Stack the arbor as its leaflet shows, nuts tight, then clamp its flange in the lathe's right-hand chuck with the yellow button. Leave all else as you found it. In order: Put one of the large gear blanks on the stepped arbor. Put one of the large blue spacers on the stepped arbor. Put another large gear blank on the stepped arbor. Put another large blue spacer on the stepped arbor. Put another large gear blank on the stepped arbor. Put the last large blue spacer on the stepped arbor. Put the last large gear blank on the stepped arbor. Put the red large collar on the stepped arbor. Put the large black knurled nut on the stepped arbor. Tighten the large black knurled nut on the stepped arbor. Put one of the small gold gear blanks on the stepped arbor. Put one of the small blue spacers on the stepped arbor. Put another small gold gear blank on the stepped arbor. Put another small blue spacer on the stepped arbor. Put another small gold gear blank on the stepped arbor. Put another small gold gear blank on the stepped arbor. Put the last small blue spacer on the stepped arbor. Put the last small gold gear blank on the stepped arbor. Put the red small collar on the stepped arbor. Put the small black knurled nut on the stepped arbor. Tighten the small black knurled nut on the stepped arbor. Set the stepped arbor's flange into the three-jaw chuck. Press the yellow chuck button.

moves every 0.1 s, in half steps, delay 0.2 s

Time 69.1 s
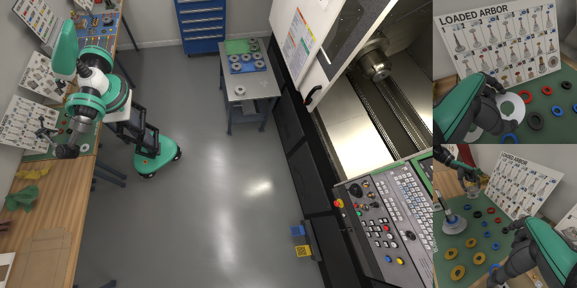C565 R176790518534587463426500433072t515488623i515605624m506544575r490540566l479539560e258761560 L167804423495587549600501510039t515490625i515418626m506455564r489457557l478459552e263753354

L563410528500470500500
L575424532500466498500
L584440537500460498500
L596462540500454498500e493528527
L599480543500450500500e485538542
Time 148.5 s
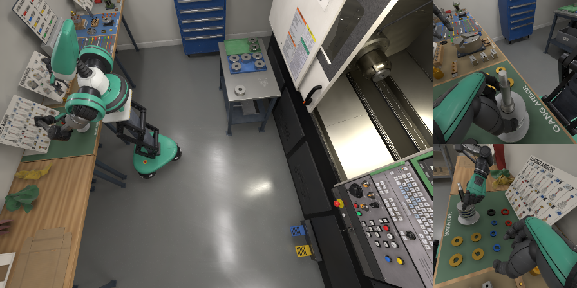C565 R168790517544587477454500411028t515517624i515577625m506544574r490540566l479539559e238742557 L199812450550587500499500400038t516489625i515416625m507456566r490458558l478459553e241750386

Lt499506499r500500502l500500502
Lt499503500r500500502
Lt500497500i500503500r500501504l500501503
Lt500489500i500510500m500500498r500500501l501501501
L500494500t501500500i499500500m499500500r500500502l501501502
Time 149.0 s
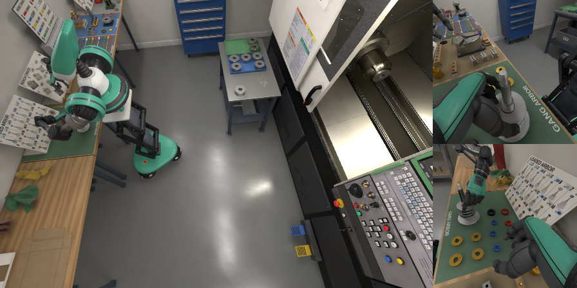C565 R168790517544587477454500411028t515517624i515577625m506544574r490540566l479539559e238742557 L199812450550587500499500400050t515498624i515409626m507456574r490459563l478460558e241750386

L496484500t500493500i500507500m500500499l501500500
L480476499t500502500i500498500m500500501l500500501
L456478500500498500500t500502500i500498500
L437484500500494500500
L430494497500484500500
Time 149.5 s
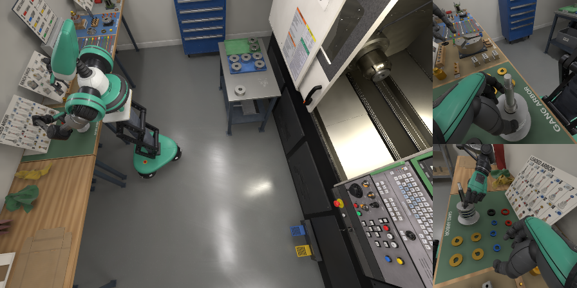C565 R168790517544587477454500411028t515517624i515577625m506544574r490540566l479539559e238742557 L198809449550587500499500400040t515491625i515416626m506456574r490459566l479461559e241749386

L434502494498470500500
L449512490498456502500
L458520485500444502500
L460524479500436502500
L458524481500434502500e528526421
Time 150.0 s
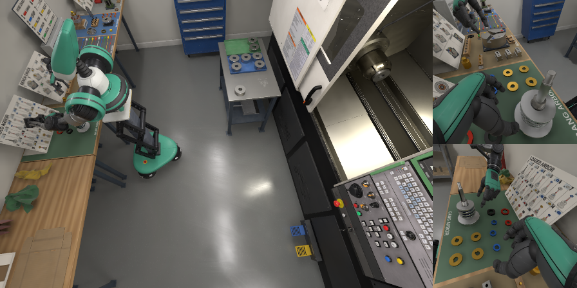C565 R168790518544587477454500411028t515517624i515577625m506544574r490540566l479539559e238742557 L181809449549586511523500403046t515495625i515412626m506456574r490459566l479461560e236744399

L458524483500432502500
L459526487500432502500
L461526487500432502500
L461524487500432502500
L462526485500432502500
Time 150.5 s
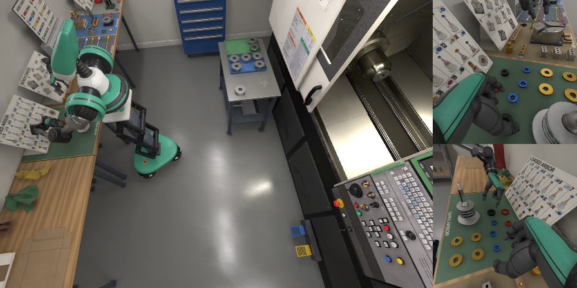C565 R168790517544587477453500411028t515517624i515577625m506544574r490540566l479539559e238742557 L170815445535587536573499432046t515495625i515412626m506456574r490459566l479461560e243751381

L462526485500434502500e507492473
L465524488500436502500e500486482
L467520490502440502500e503500494
L469520492502442502500e509518509
L470520494500444502500e511530522
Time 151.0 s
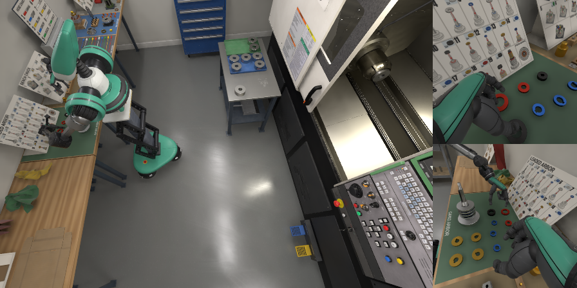C565 R168790517544587477454500411028t515517624i515577625m506544574r490540566l479539559e238742557 L159822442509587548598499483046t515495625i515412626m506456574r490459566l479461560e246751374

L474514495500454504500e509530523
L482510496500468502500e508526519
L490506497500484502500e505516511
Le503506506
hold
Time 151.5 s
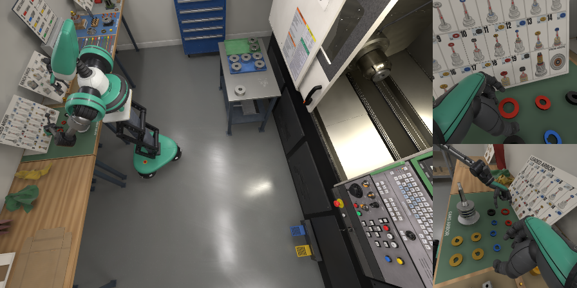C565 R168790517544587477454500411028t515517624i515577625m506544574r490540566l479539559e238742557 L151826441490587549598500521046t515495625i515412626m506456574r490459566l479461560e248756378

hold
hold
hold
L496510501t500496500i500503500
L490522501
L488534502500500498500
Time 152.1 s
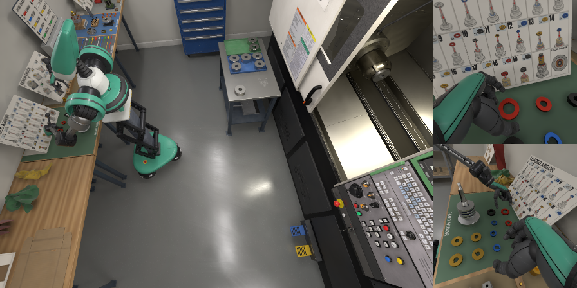C565 R168790517544587477453500411028t515517624i515577625m506544574r490540566l479539559e238741557 L151826441489587549598500522046t515495625i515412626m506456574r490459566l479461560e249757378

L488540502t500501500i500499500
L492536501t500493500i501507500m500500499r500500499l500500499
L498526500t500499500i500501500m500501500r500500501l501500500
L500514500t500495500i500505500r500501500
Lt500502500i500498500m500500501r500500501
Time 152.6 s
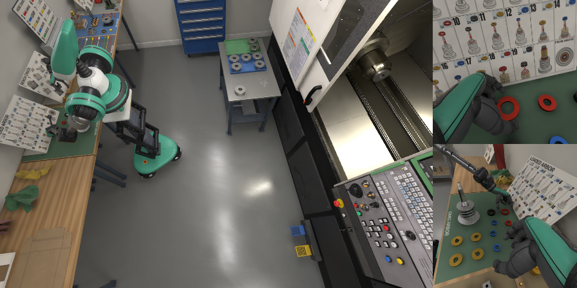C565 R168790518544587477454500411028t515517624i515577625m506544574r490540566l479539559e238741557 L149834441490587549598499522041t515491625i515415626m506456574r490459566l478461560e247758386

hold
L500498500
Lt500498500i500502500
Lt500496500i500503500
Li500503500
Lt500496500i500504500
Lt500496500i500505500
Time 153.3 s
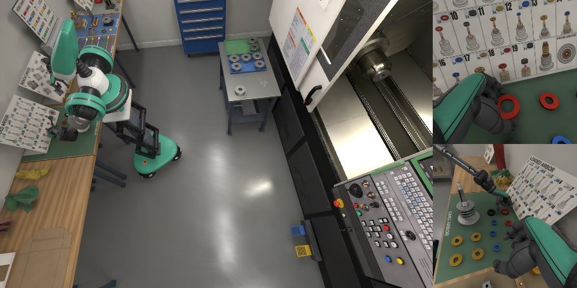C565 R168790518544587477453500411028t515517624i515577625m506544574r490540566l479539559e238741557 L149836441490587549598500522038t515489625i515417626m506456575r490460566l479461560e247759388

hold
Lt500498499i500503499
Lt500491498i500510498m500500497r500500498l500500498
Lt500486498i501515498r500500497l500500497
Lt500493499i501507499m500500497
Lt499495500i500506500m500500497r500500497l500500497
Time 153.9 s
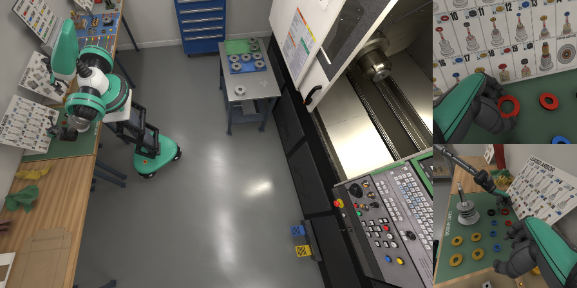C565 R168790517544587477454500411028t515517624i515577625m506544574r490540566l479539559e238741557 L148836441489587549598500522028t516482624i515424625m506456573r490460565l479461559e247759388

Lt499494499i500507499m500500497r500500497l500499498
Lt499493499i500508499m500500497
Lt500492499i501509499m500500497r500499498l500499498
Lt500491498i501510498
L502502498t500489498i501511498m500500498r500499498
L502486500t500488498i501512497l500499499
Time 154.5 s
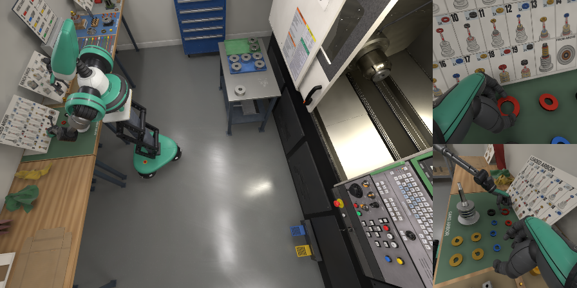C565 R169790517544587477454500411028t515517624i515577625m506544574r490540566l479539559e238741557 L148835441489587549598500522022t516479624i515428625m506456568r490460561l479460555e247759388

L504466500
L510436499t500489498i501511497m500499498r500499498l500499498
L522416499t500491498i501509498r500499498e511482431
L538404499t500488498i501511498m500499497r500499498e516476421
L551400498t501486497i501513497r500499498l500500499
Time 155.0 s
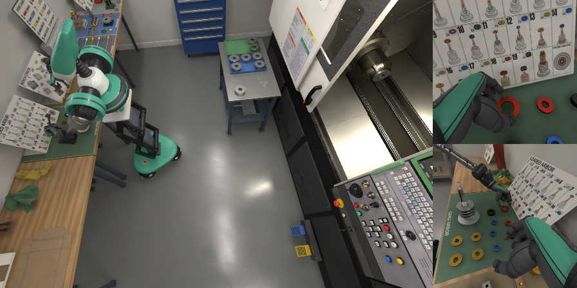C565 R168790518544587477453500411028t515517624i515577625m506544574r490540566l479539559e238741557 L150827441489587548598500522023t515479624i515428625m506456565r490458558l478459553e248758382

L555396499t501484497i502515497
L555396499t501482496i502517496
L557396499
L559398499e518464450
L569406499t502483496e520464452
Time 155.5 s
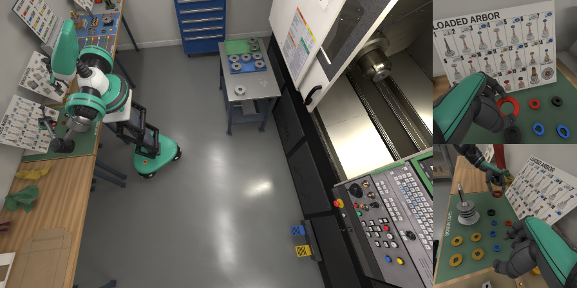C565 R168790517544587477453500411028t515517624i515577625m506544574r490540566l479539559e238742557 L163801440489587548598500522023t515479624i516428625m506455563r490457556l478459551e253752364

L579416498e526468453
L593438498e536480452
L605460497e544486453
L607484497e548494458
L599498496e547496466
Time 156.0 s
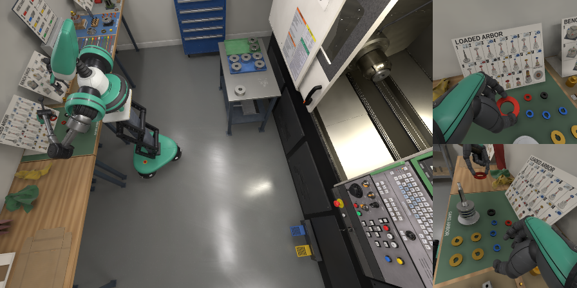C565 R168790517544587477454500411028t515517624i515577625m506544574r490540566l479539559e238741557 L183780439489587548598500522023t515479624i515428625m506455563r490457556l478459551e260745352

L577506498e537498474
L553504499
L528504500500502500500
L510502501t500489498i501511498m500500499
Lt500494499i500506499
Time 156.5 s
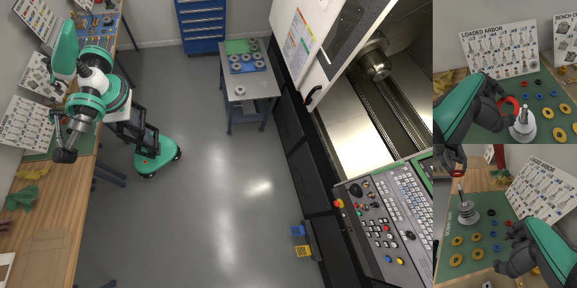C565 R169790517544587477454500411028t515517624i515577625m506544574r490540566l479539559e238742557 L202779439489587548598500522023t515479624i515428625m506455563r490457556l478459551e270744344

hold
L500500502i501506499
L496500518
L492500533500500498500
L488504547
